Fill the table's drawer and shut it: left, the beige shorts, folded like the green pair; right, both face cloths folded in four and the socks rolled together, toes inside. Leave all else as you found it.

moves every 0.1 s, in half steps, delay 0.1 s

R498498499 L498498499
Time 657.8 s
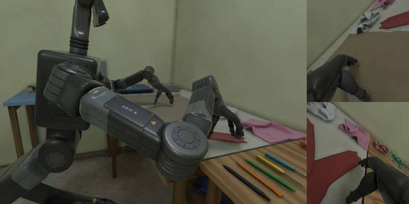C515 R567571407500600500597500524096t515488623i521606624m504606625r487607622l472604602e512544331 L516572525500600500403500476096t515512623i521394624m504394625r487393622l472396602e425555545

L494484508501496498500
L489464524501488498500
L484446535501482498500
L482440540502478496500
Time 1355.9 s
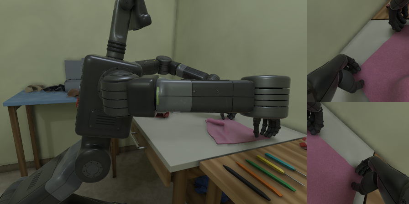C515 R619577426502600501590498543029t515525624i521568625m504569625r488569621l473571609e559517345 L603577477502600500401502490028t515475624i521432625m504432625r487431622l473429610e511510515

R500502500 Li500499501
R500504500
Rt500501500 L497506501
R498504499
Lt500501500
Rm501500500 Li500498500
hold
Lt501501500
Rt501501500
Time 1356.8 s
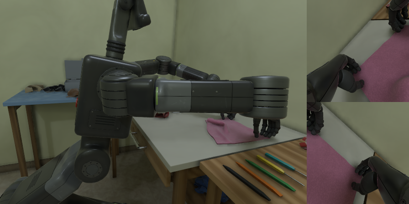C515 R619577426502600501590498543028t515525624i521568625m505568625r488569621l473571609e559517345 L603577477502600500401502490028t515474624i521432625m504432625r487431622l473429610e512511515

Li500499500
Rt501504500i500498501m499498501r500498500l500498500 Lt500498500i500503500m500503500r500503500l500502500
Rt500506500i500496500m499496500r500496500l500495500 L497504501t500495500i500505500m500505500r500505500l500504500
Ri500495500m500495500r500496500 Li500505500m500505500r500505500l500505500
Rt500505500i500494500m500495500r500496500l500495500 Lt500495500i500506500m500505500r500505500l500505500
Rt500505500i500495500m500495500r500496500l500494500 Lt500496500i500506500m500505500r500505500l500506500
Rt500505500i500494500m500495500r500496500l500494500 Lt500496500i500506500m500505500r500506500l500506500
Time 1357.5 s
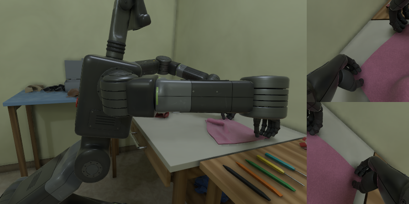C515 R619577426502600501590498543018t515530625i521563626m504563625r488565621l473566609e559517345 L603577477502600500401502490018t515470624i521437626m504437625r487437622l473435610e511511515

R499502497t500506500i500494500m500495500r500496500l500494500 L498506499t500495500i500506500m500505500r500506500l500506500
Rt501507499i500493499m500495500r500496500l500494500 Lt500495500i500506500m500506500r500506500l500506500
Rt501508499i500492499m500495500r500496500l500494500 Lt500495500i500506500m500506500r500506500l500506499
Rt501503499i500492499m500495500r500496500l500494500 Lt500495500i500507499m500506500r500506500l500506499
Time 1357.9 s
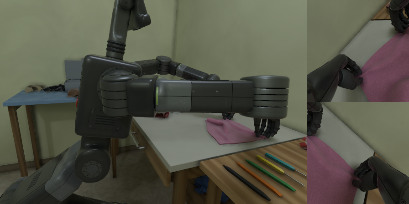C515 R619577426502600501590498543010t514532625i521559626m504557625r488560621l472558610e559517345 L603577477503600500401503490007t515465625i521444626m504443626r487444622l473442610e512511515

Ri500497499m500495500r500496500l500494500 Lt500494499i500507498m500506499r500506500l500506500
Rm500495500r500496500l500495500 L497506501t500493499i500507498m500507499r501505500
Rm500494500r500495500 Lt501491497m500503498l500503500
Rt501505499i500497499m500497500r500495500 Lt502478492i498512495m501506496
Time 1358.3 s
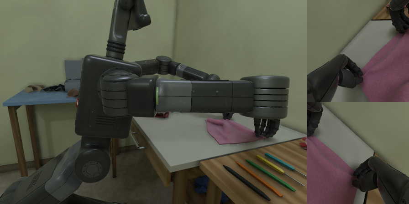C515 R619577426502600501590498543008t514531625i521557626m504552626r488555621l472550610e559517345 L603577477503600500401503490001t515464625i521448626m503448626r487451622l472450610e512511515

Rt502517495i499491497m500497498r500494500 L496504500t504467485i498518492m501510495
Rt503529489i499484494m501494496 Lt505465483i498519491m501511495
Rt505537484i498480492m501492495 L497506501
R499504497 Lt506475487
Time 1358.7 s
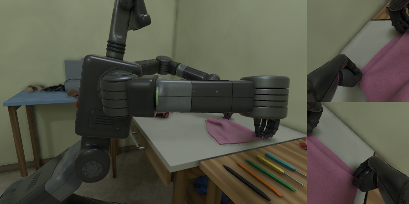C515 R619577426502600501590498543003t513534625i522554625m504550625r488548622l472549610e559517345 L603577477502600500401502490000t513454622i520451625m503452625r488453622l472451609e512511515

hold
Rt505534484m501489495
R498504499
L497506501
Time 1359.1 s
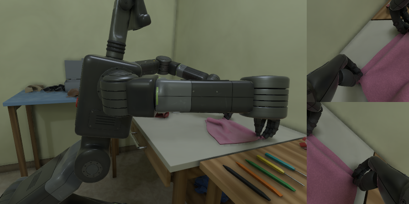C515 R619577426502600501590498543000t515536625i525551625m506552626r488547621l472549610e559517345 L603577477502600500401502490000t513453622i521452625m503452625r488453622l472451609e512511515

hold
hold
R498506499
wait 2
R496498498 L497498501
R496492500499498502500 L496492500501498503500
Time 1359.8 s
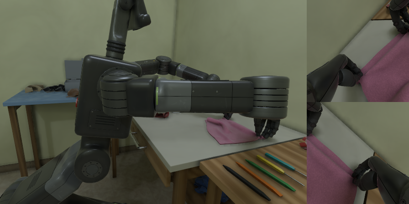C515 R619577426502600501590498543000t515536625i525551625m507552626r488547621l472549610e559517345 L603577477502600500401502490000t513453622i521452625m503452625r488453622l472451609e512511515

R494486499 L496484500
R494478499500496500500 L495478498t506476487
R493472497m498488494 L494474499500498500500
R492472499 L492474499
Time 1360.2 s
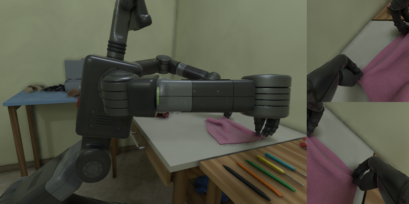C515 R618574426501600500589499545000t515536625i525551625m507552626r488547621l472549610e559516345 L602574477501600500401501489000t513453622i521451625m503452625r488453622l472451609e511509515

R492472499t504534484 L494472499
R492472499501500498500i494484493 L495470498501500498500
R491470496 L493468497502500496500
R489468495503500499500 L488466497t506478489i498514493m502506497r500496500l500496500e492480503
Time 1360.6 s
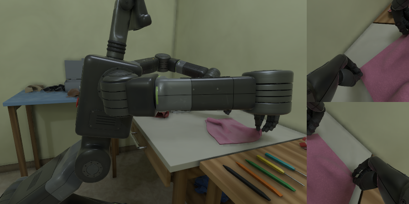C515 R617569426502600501589498545000t516539624i526551626m503550626r488547621l472549610e559514343 L602569477502600501401502488000t513453622i521451625m503452625r488453622l472451609e510507516

R488464497503500497500t503531484m502489495 L488464497499500497500e492480503
R486462498 L488464497499500497500t505477488i497515493m501506496
R486460496499500497500i492483492 L486462496t505477487
R486458496501500498500t503531484e494476493 L486460498502502496500
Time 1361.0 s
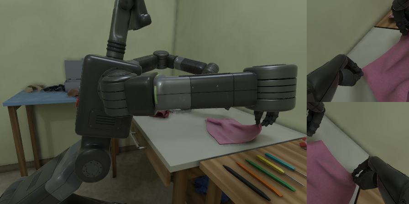C515 R615561425504600502589496545000t516540624i527551626m502549626r488547621l472549610e558511341 L600561476504600501401504488000t514451622i523451625m504451625r488449622l472447609e508503517

R485456495501500498500i493482492 L485456495t505479489i496514493
R485458495502500496500 L486456498t505479488
R488472497i496481491 L488472497499500497500t505478488i496514493
Ri496480491
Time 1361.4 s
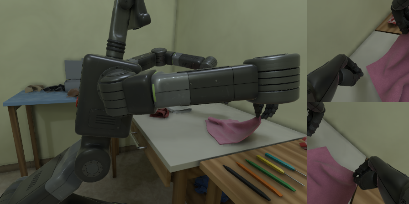C515 R612553424506600503589493545000t514541624i522552626m502549626r488547621l472549610e557506338 L597553475506600501401506489000t514451621i523453624m503451625r488449622l472447609e505499518

Ri497480491 L498500499500500500500
hold
hold
hold
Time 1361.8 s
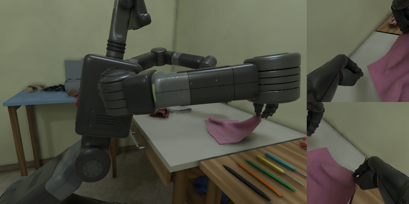C515 R612553424506600503589493545000t515540624i523552626m502549626r488547621l472549610e556505338 L597553475506600501401506489000t514450621i523453624m503451625r488449622l472447609e505498519

L498496499
L499496497
hold
hold
hold
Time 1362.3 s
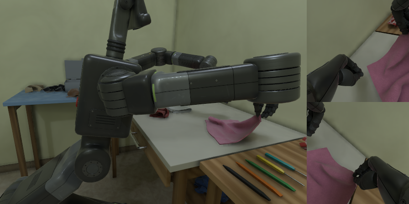C515 R612553424506600503589493545000t515540624i523552626m502549626r488547621l472549610e556505338 L597553475506600501401506489000t514450621i523453624m503451625r488449622l472447609e505498518

L507508494500504500500t505483491i496510495m501505497r499498500l500498500
L514520489500508500500t503500498i498498499m501495499r499492500l500492501
L518526484499510502500t502520503i500483501m500484502r500482500l500483501
L519524487500510500500t504526504i501480502m501482501r501485500l500484500
L517522488500510500500t503526504i500484501m500486501r501492499
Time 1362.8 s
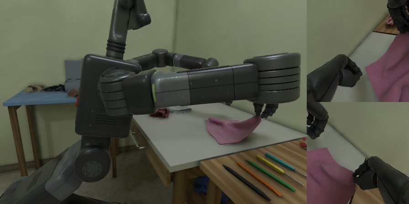C515 R612553424506600503589493545000t515540624i523552626m502549626r488547621l472549610e557505338 L600556473506600501400506494000t512452620i521448624m503444625r487440622l472438610e507501517

L515522487500510500500i500490500m501492499r500494500l501494499
L514522489499512502500t500505500
L513522491500512500500l500498500e515514487
L510524492500510500500r500499500
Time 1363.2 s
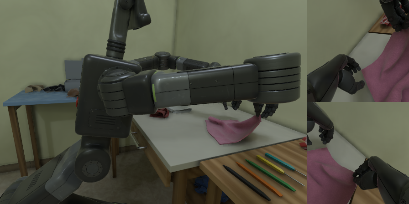C515 R612553424506600503589493545000t515540624i523552626m502549626r488547621l472549610e556505338 L603561471505600500400505501033t515477624i521430626m504429625r488429622l473426609e511505514

L508522493500508500500
L507520494500506500500
L507520494
L507520494
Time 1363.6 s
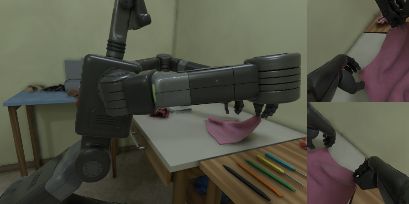C515 R612553424506600503589493545000t515540624i523552626m502549626r488547621l472549610e556505338 L606567469504600500400504508035t515478624i521429626m504428625r488428622l472426609e512507513

L504520495
L504522495
L503520497
L502518496
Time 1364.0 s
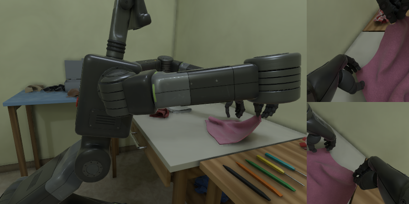C515 R612553424506600503589493545000t515540624i523552626m502549626r488547621l472549610e556505338 L607571468504600500400504508035t515478624i521429626m504428625r488428622l472426609e514510511

L501518498
hold
hold
hold
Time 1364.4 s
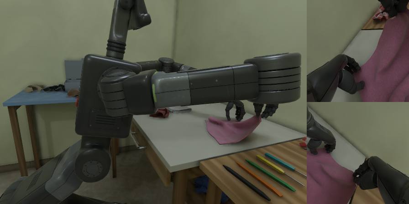C515 R612553424506600503589493545000t515540624i523552626m502549626r488547621l472549610e556505338 L608575468504600500400504508035t515478624i521429626m504428625r488428622l472426609e515513510

hold
L497498501
L497504501
L498508499
L498512499
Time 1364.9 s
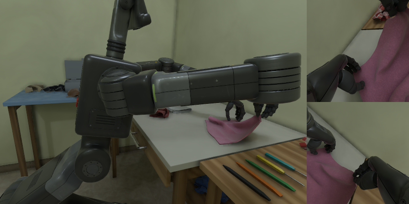C515 R612553424506600503589493545000t515540624i523552626m502549626r488547621l472549610e556505338 L608576468504600500400504508035t515478624i521429626m504428625r488428622l472426609e515513511

L498510499
L496510500
hold
hold
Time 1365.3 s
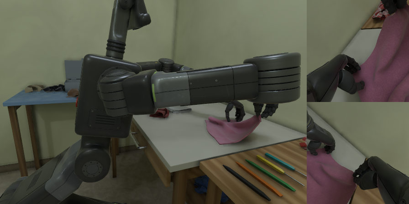C515 R612553424506600503589493545000t515540624i523552626m502549626r488547621l472549610e556505338 L608577468505600500400505508034t515478624i521429626m504428625r488428622l472426609e515514510

hold
Lt501500501
hold
hold
L497506501t501501501
hold
Lt501501500
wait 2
Lt501497500i500503500m500502500r500503500l500502500
Lt500495500i500506500m500504500r500506500l500505500
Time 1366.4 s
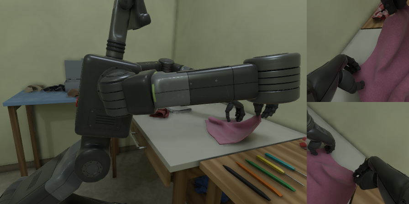C515 R612553424506600503589493545000t515540624i523552626m502549626r488547621l472549610e557505338 L608577468504600500400504508034t515478624i521429626m504428625r488428622l472426609e515514510

Lm500504500
Lt500495500i500506500m500504500r500506500l500505500
Lt500495500i500506500m500504500r500506500l500505500
Lt501495500i500506500m500504500r500506500l500506500
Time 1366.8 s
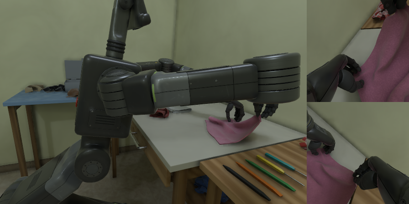C515 R612553424506600503589493545000t515540624i523552626m502549626r488547621l472549610e557505338 L608577468504600500400504508025t514474624i521435626m504433625r488434622l472431609e515514510

Lt501495500i500506500m500504500r500506500l500506500
Lt501495500i500506500m500504501r500506500l500506500
Lt500495500i500507500m500504501r500506500l501506500
Lt500495500i500507500m500505500r500506500l501506500
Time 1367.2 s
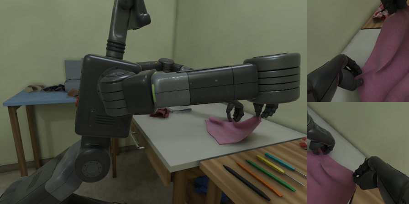C515 R612553424506600503589493545000t515540624i523552626m502549626r488547621l472549610e557505338 L608577468505600500400505508014t515469625i521442626m504438625r488442622l472439610e515514510

Lt500495500i500507499m500506500r500506500l500506500
Lt500494500i500508498m500506500r500506499l500506500
Lt500493499m500506499r500505499l500506500
L497508501t500498499m500506499l500505499
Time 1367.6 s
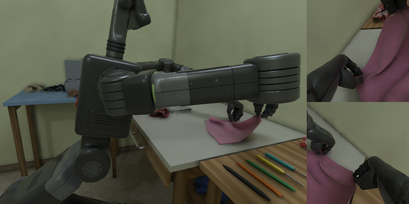C515 R612553424506600503589493545000t515540624i523552626m502549626r488547621l472549610e557505338 L608577468505600500400505508004t515465625i522448626m504444626r488450622l472446610e515514510

Li499503499m500506499
L497506501m500506500
Lt501496499i499503499m500501499
Lt502484495i499509496m500503497
